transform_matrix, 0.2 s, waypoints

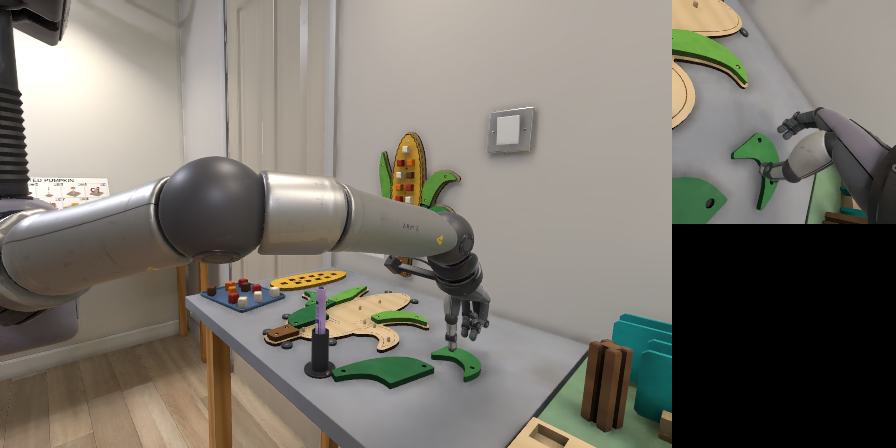R 594 -418 37, 0 0 -100, 100 7 0, 46, tips 12 10 105, 20 69 105, 6 69 105, -8 34 55. Base. Camera 99 -676 286, 65 75 -13, 76 -65 2
matrix: -0.068 0.998 0.001 0.594 0.998 0.068 -0.003 -0.418 -0.003 0.001 -1.000 0.037; gripper: 0.046; thumb: 0.012 0.010 0.105; index: 0.020 0.069 0.105; middle: 0.006 0.069 0.105; ring: -0.008 0.034 0.055
base: 0.000 0.000 0.000

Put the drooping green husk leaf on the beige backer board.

matrix: -0.068 0.998 0.001 0.593 0.998 0.068 -0.003 -0.417 -0.003 0.001 -1.000 0.030; gripper: 0.047; thumb: 0.012 0.009 0.105
